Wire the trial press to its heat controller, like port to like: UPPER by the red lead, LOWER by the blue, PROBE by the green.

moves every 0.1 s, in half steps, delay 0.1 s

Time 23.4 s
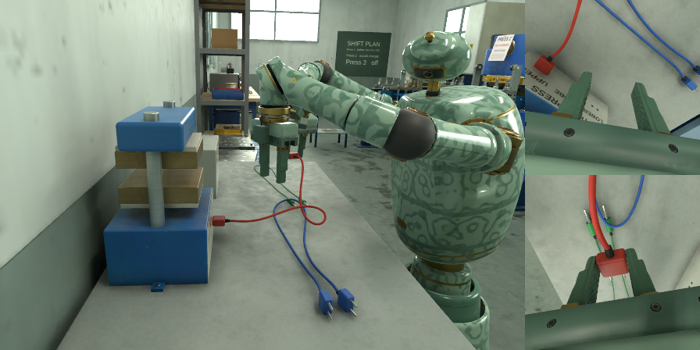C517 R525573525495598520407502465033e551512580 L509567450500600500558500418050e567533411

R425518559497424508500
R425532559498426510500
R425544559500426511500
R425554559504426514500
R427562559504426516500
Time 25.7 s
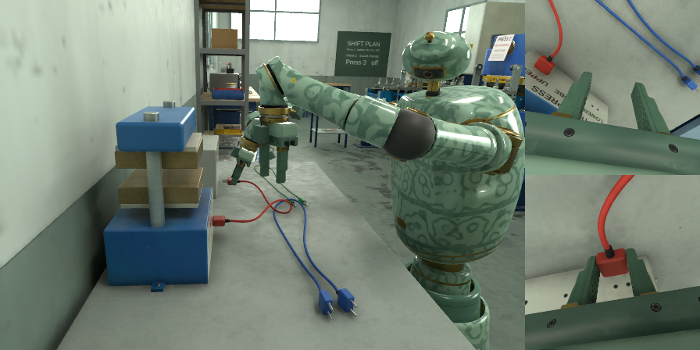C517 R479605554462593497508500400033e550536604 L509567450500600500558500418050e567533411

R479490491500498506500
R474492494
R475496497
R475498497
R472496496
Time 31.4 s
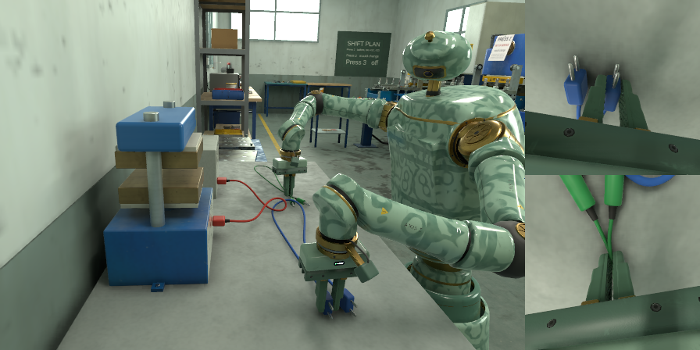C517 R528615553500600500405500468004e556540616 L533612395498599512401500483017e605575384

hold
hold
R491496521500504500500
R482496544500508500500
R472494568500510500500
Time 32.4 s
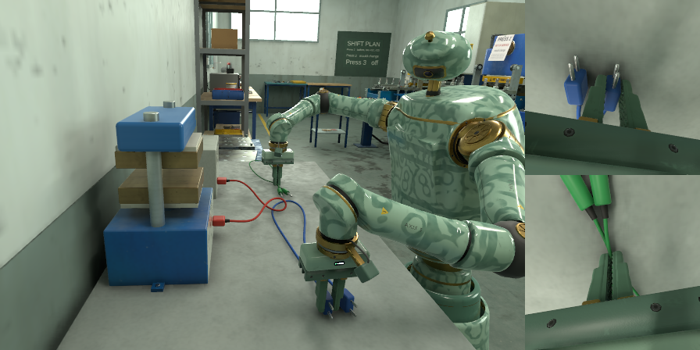C517 R518613578500600500402500483004e565540628 L533612395498599512401500483017e605575384

R480494597501542502500
R489496598501554502500
R498496598500564500500
R510498596502572499500
R526500584502576499500
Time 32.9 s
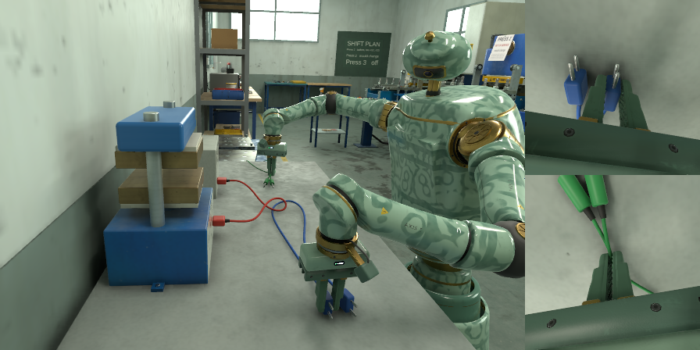C517 R514612605500600499405500530003e576542637 L533612395498599512401500483017e605575384

R543502573500578500500
R565504557501574502500
R585506543502570499500
R596506527502564499500
R594506517500556500500
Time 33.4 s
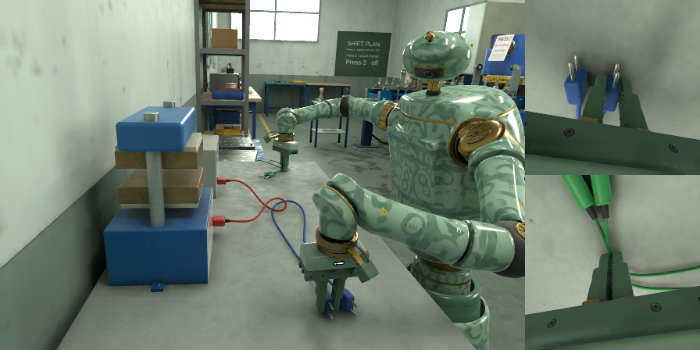C517 R531614621500600500445500584003e594546646 L533612395498599512401500483017e605575384

R580506510499546498500
R560506508499534498500
R534504503499518498500
hold
hold
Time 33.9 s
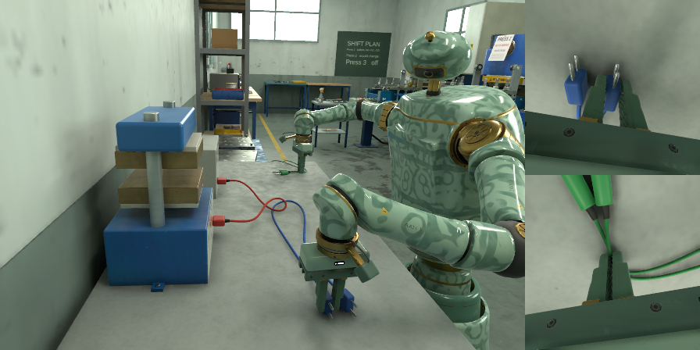C517 R546615623500600500474500597004e612550650 L533612395498599512401500483017e605575384

hold
R500498500
hold
hold
hold
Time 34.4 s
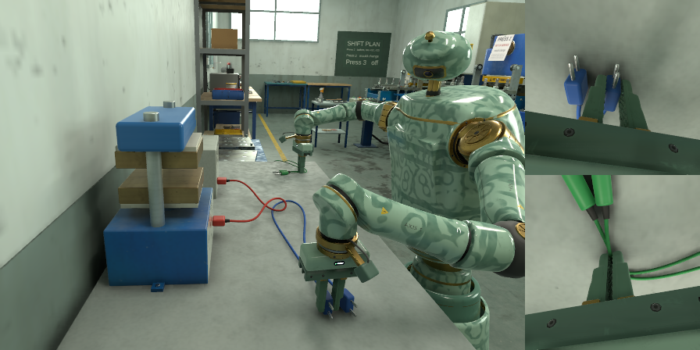C517 R546615623500600500474500597004e612550650 L533612395498599512401500483017e605575384

hold
hold
hold
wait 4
R500500500501500502521
hold
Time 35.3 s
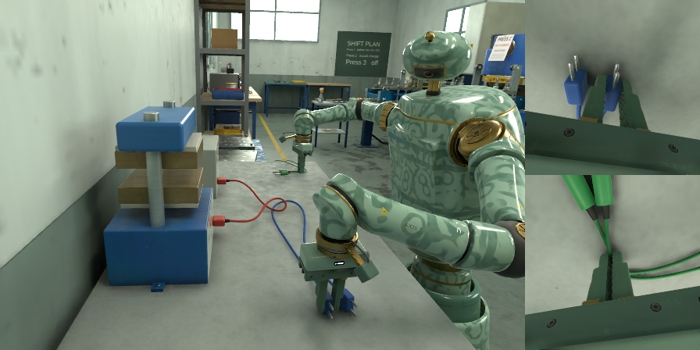C517 R546615623500600500474500596004e612550650 L533612395498599512401500483017e605575384

hold
hold
R503494501500500500503
R503474501
R501450497500496500503
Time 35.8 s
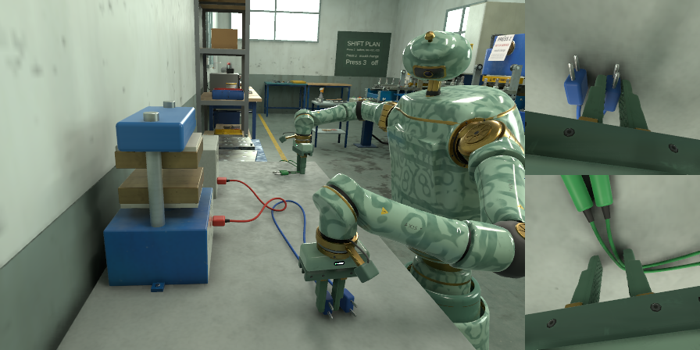C517 R546615623500600500474500596028e613550650 L533612395498599512401500483017e605575384

R503424481500478500500
R504406462499456498500
R501404441497438499500
R497412425496426500500 L502496499
R488428410490420502500 L502478499
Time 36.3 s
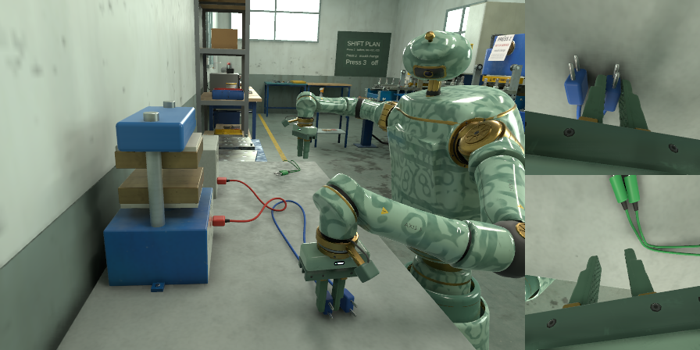C517 R546594615499600499448500585031e610548650 L533612395498599512401500483017e605575384

R479446398486420502504e432466483 L501456502501502502500e500488496
R473462388481420506500 L496434510503506503500e488468492
R467472384478422509507 L490424524505510502500
R465478380474422511500 L481430547509520507500
R463478379473422513500 L473446570516532513500
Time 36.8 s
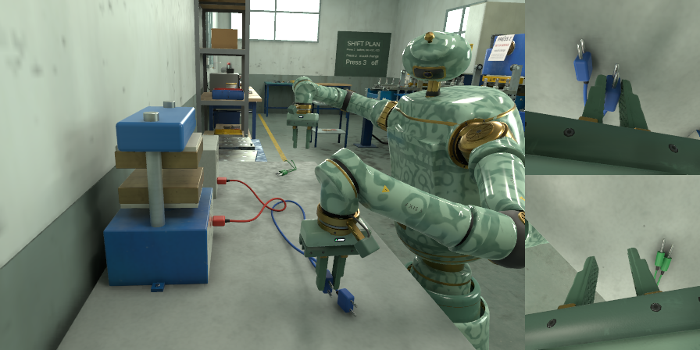C517 R540581588500599486404504528038e592540645 L533599397497599514401499487017e603568382

R462480377473424518500 L468464585520540516500
R462480377472426522505 L464474591520542518500
R463478379472426527500 L464480595519542520500e457534537
R463476379471428529503 L464480595519540525500
R463476379470430532500 L466482594517540525500
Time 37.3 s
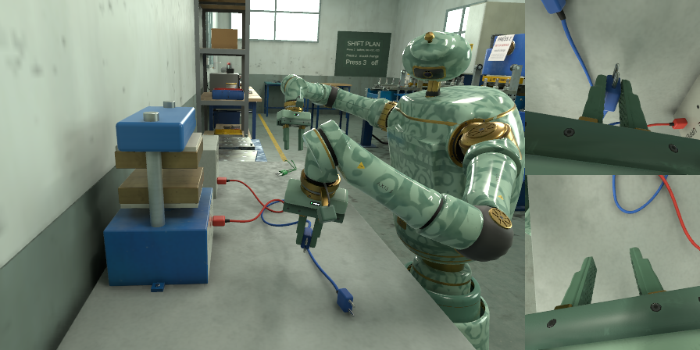C517 R530576557501593464409486461043e573535633 L524589420491595531403484521017e592571389

R463478379472430536500e439502437 L466482594517540525500
R463478379473432539500e442506433 L464480595518540527500
R463476379472436542505e445512430 L465480593517538530500
R463476379471438545500e451514429 L465480593516536532500
R463476379472438548500 L466480594514536533500
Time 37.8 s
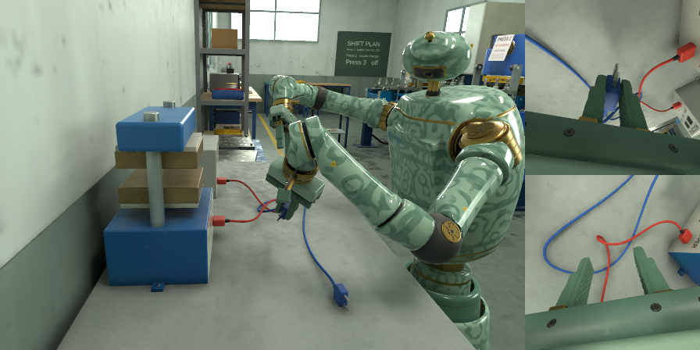C517 R520569525502583444459450424051e556536616 L515584445484585550424457549017e581580403

R463476379471440551500 L466480594514536533500e462534585
R465480380471446551504 L469480591514532533500e464534591
R472500386477458544500 L473482576510526530500
R480518394483470533500 L482486555507518523500
R490528418489484520500 L493492529505508511500
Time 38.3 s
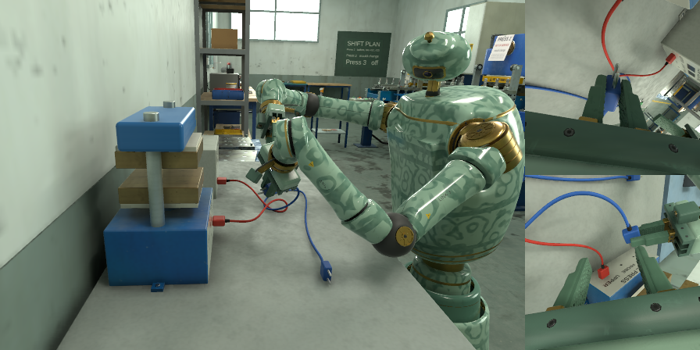C517 R510565494503569428524429433055e545541594 L506579468478572565458432561017e571588424

R498530444495494509500 L498498510502502504500
R501520471
L503498501
hold
hold
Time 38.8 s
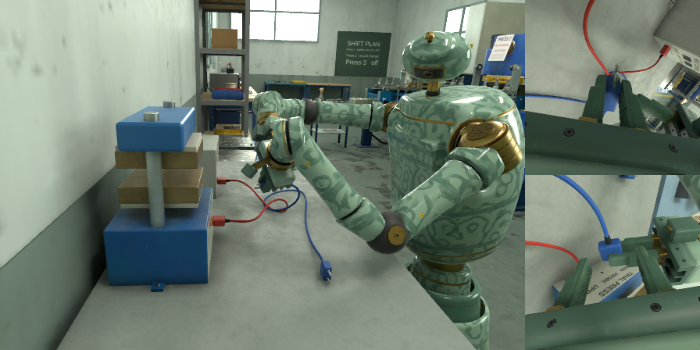C517 R509571480503566425536429439055e543546583 L505578472477570567464429561017e570589428

hold
hold
R502512488500502500500
R501524476502504499500
R501532467501504497500
R501532465
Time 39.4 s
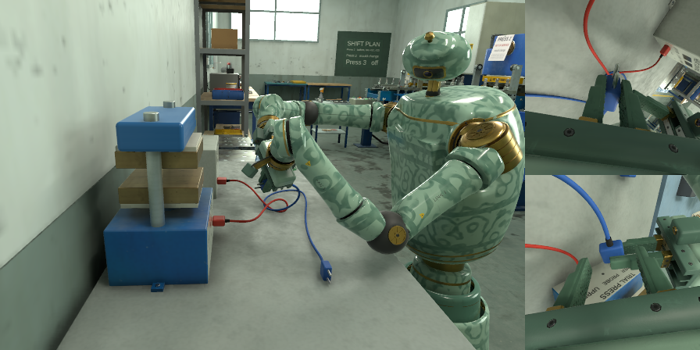C517 R509574478502566425534429438055e543547581 L505578472477570567464429561017e570589428

R502528469500502500500
R501520476
R503510486
hold
hold
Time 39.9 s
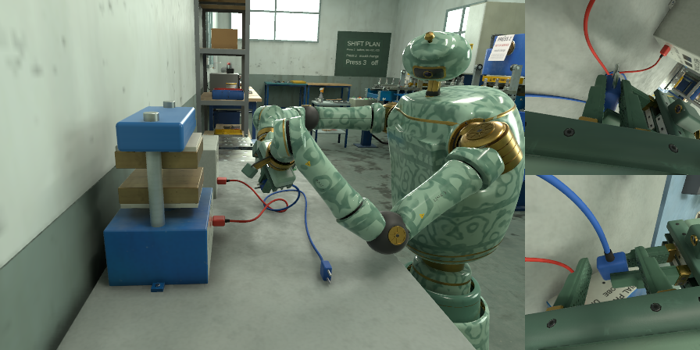C517 R509580471502567425533429438055e542550575 L505578472477570567464429561017e570589428

hold
R500498500500500500460
R500498500500500500460
R503498501500500500460
R503498501500500500490
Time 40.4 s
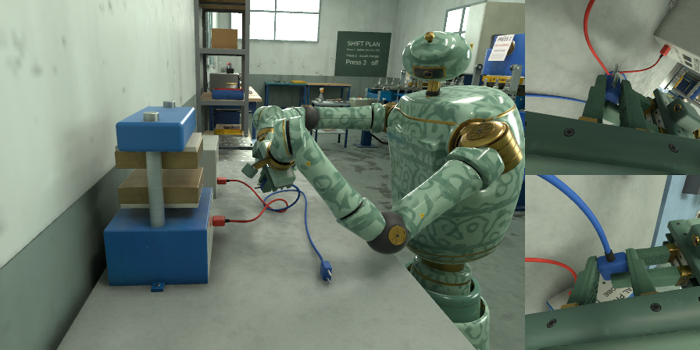C517 R509580471502567425533429437033e542550575 L505578472477570567464429561017e570589428

R502498499500500500490
R502498499500500500490
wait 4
L501500502500500500513
hold
hold
hold
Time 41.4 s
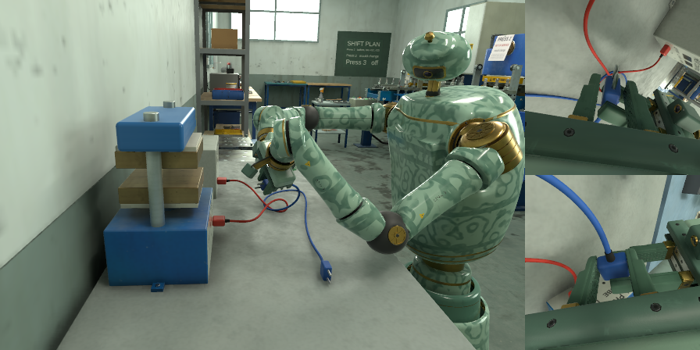C517 R509580471502567425533429437033e542550575 L505578472477570568464429561030e570589428

L503490492
L508476477
L514456462
L519436447
L523420436500500500507
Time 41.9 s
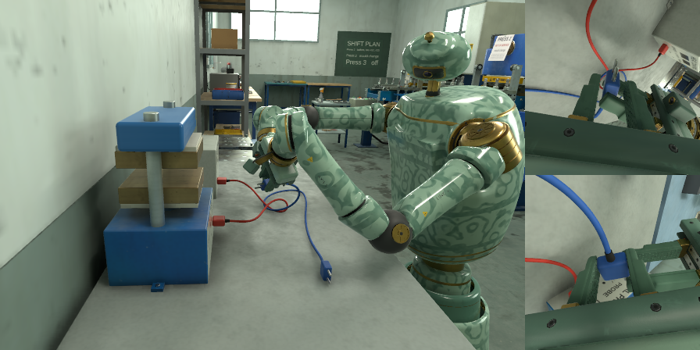C517 R509580471502567425533429437033e542550575 L506573468477570567464429561030e570586423

L525410431497500499500
R499496513503500501500 L523416436484502492503e506392426
R495492535507502501500 L521436446460504482500e505354435
R488486566514506503500 L517460458450502478500e506352458
R484480598522510506500 L513482473457500479500e503384486
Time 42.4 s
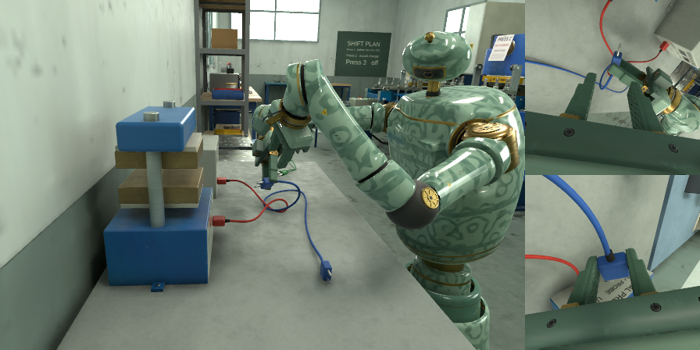C517 R508580474501568427533431436033e542549577 L512554451483581556461442572040e571560404

R479478617527512508500 L507496486470500486500e500430500
R479478626529512507500 L502500495486500493500e501470502
R478484628531512507500
R477492631531512507500
R477502631530514509500
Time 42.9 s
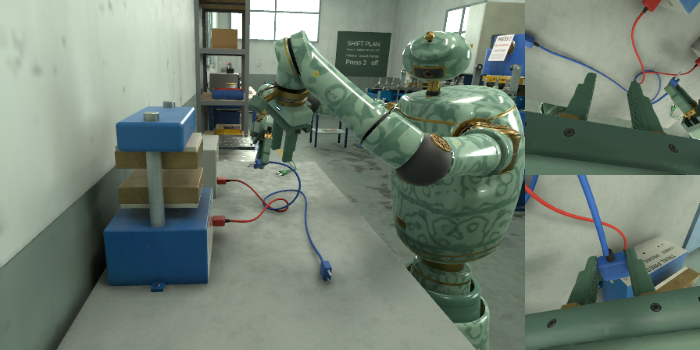C517 R503575504489583445528449419033e547536596 L513552447493593536456465582040e572543402

R477512631530514509500
R476526629530514509500
R475538627528514510500
R476546625526514511500
R479552621526514511500
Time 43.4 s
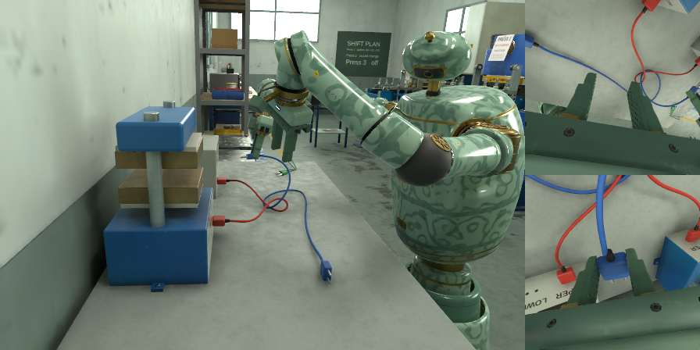C517 R496580538476592469520474406033e555531612 L513552447493593536456464582040e571543403

R479556617526512511500
R475558612524512512500
R469560593519510509500
R462560564514508507500
R457554533509504505500
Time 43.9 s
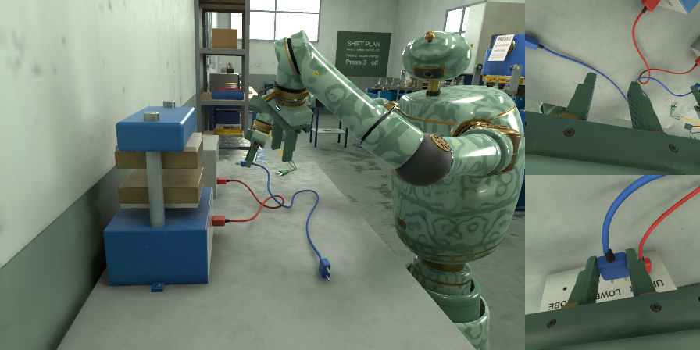C517 R490595568465593492511495401033e561535622 L514552448493593536456464582040e571543403

R460544512
R472528501
R488510498501500502500
hold
R501498497
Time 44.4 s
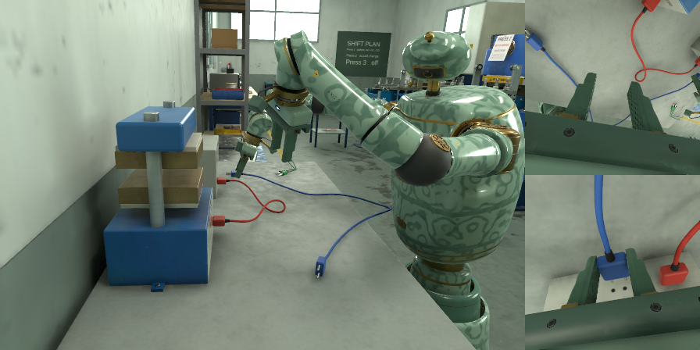C517 R481605573463593496509500400033e558540618 L513552448493593536456464583040e571543403

hold
hold
hold
R487500501502504499500
R473500503504506498500
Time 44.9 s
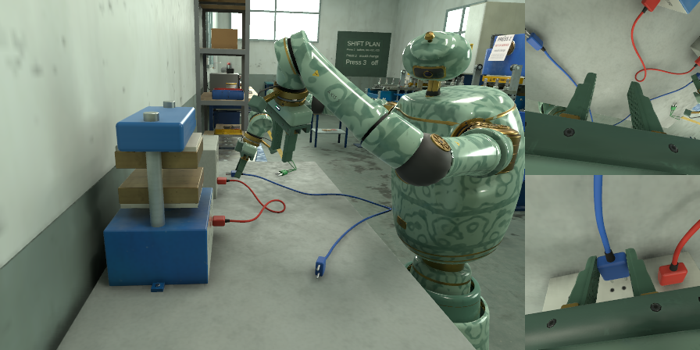C517 R481605573463593497508500400033e558540618 L513552448493593536456464582040e571543403

R470500502
R474500500500502500500
R478498498
R478498498
R477498497
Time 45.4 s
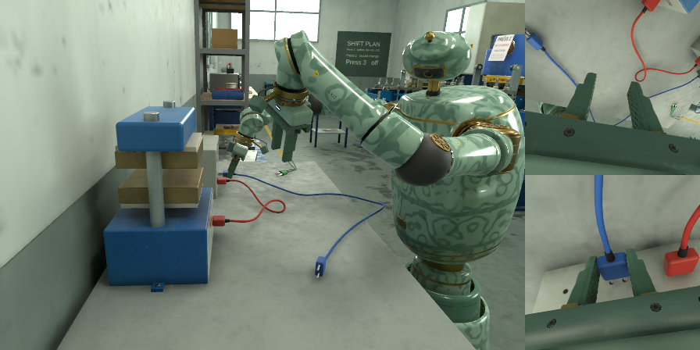C517 R474605573464593499505501400033e554541612 L513552448493593536456464583040e571543403

R476498495
R476498495
R477498497
hold
R483498496
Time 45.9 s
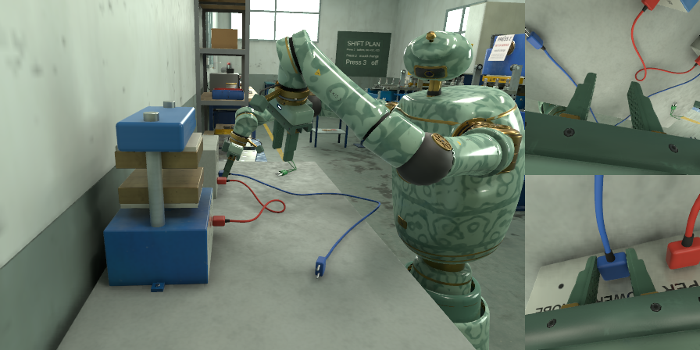C517 R470605573465594500505502400033e551542608 L514551448492593536456464583040e571543403

hold
hold
R497498497 L502512516497498499500e500500500
R504498498500500500500 L507526538496494495500e500500500
R504498498 L514544566492490492500
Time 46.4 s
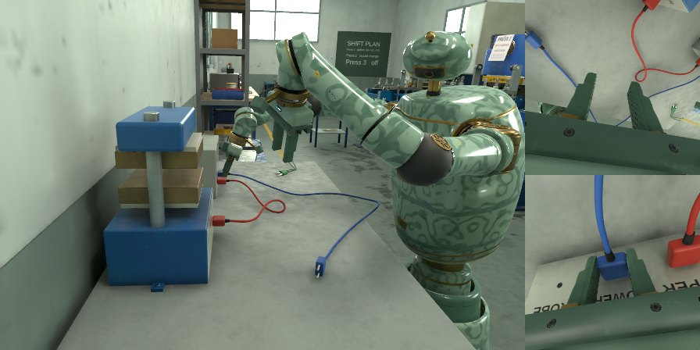C517 R469605573464593500505502400033e551542608 L514553450493593535455466582040e571543403

R504498498500500500517 L522554584491486489500
L526562598488484488500
R506494498 L524564600488484488500
R511476500 L525564602488484488500
R522452502 L525564602488484488500
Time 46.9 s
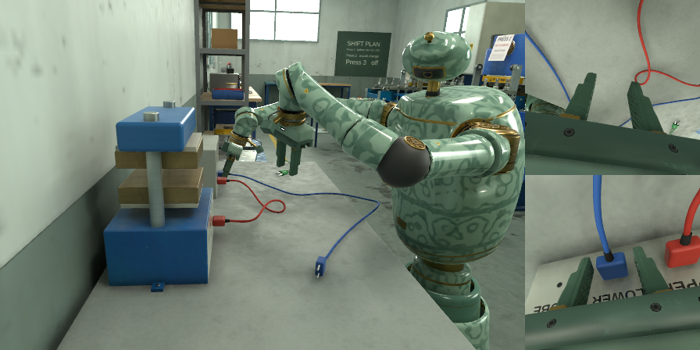C517 R470604573464593500505502400050e551541608 L520569474499597525441479578040e566546410

R546426500 L527564601487484490500
R568410502 L526564600487484490500
R583402502 L526562598487484490500
R590408502e550444546 L524558594488484492500
R574426502 L518544575491488495500e485518567
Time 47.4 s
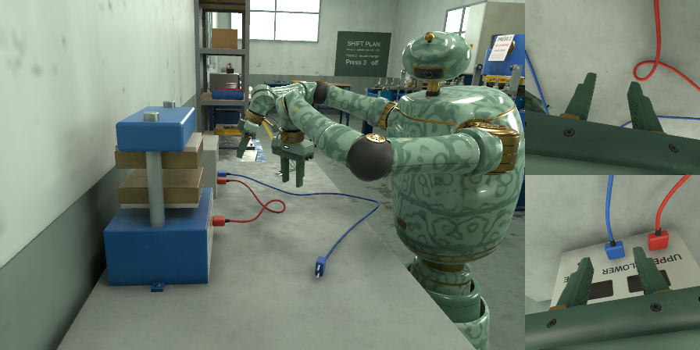C517 R485583573464593500505502400050e559530618 L527587501506599513428495570040e557549428

R553448502 L514530550494492496500
R528476499 L506518524
hold
hold
R503498501
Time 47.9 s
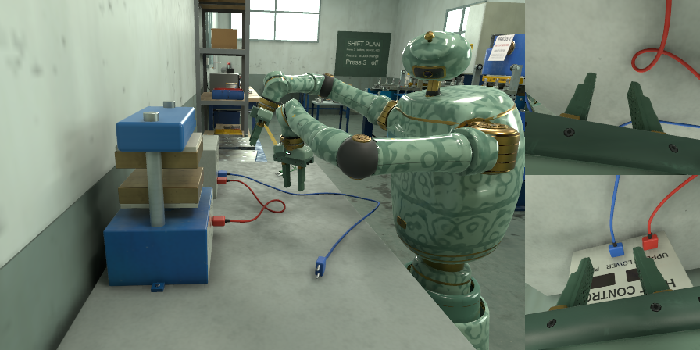C517 R495574573464593500505501400050e566524623 L529593510509599509425500566040e555551440

B500501501
B502507510
B506518525
B510530541
B512540554
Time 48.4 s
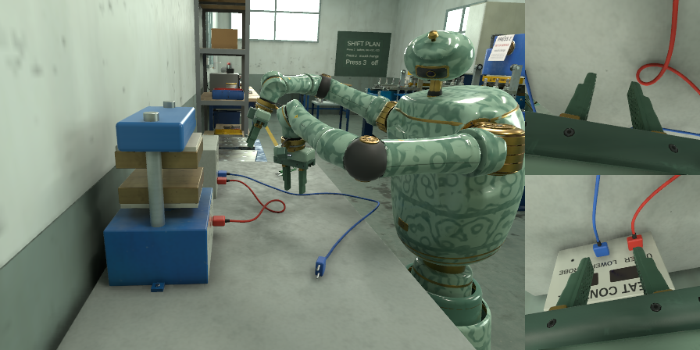C517 R491574561464593497510501400050e562524617 L528592499508599509422500562040e557551433

B513547562
B514549566
B514547564
B512542556
B510533544
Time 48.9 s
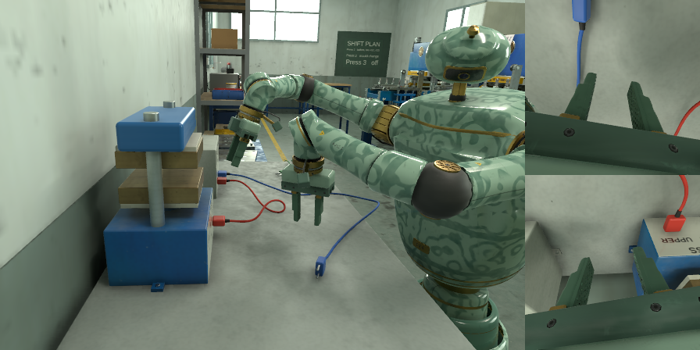C517 R481574496466594490532502405050e538524569 L532593445505599512410500543040e574551389

B506520528
hold
hold
hold
hold
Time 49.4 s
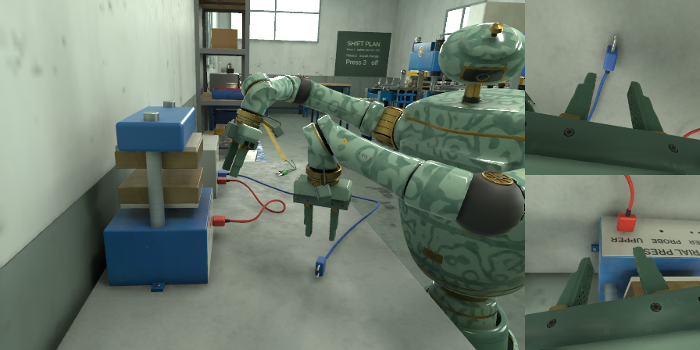C517 R482574478467593488538501408050e532524549 L536593430505599512407500537040e584551373

hold
hold
hold
hold
hold
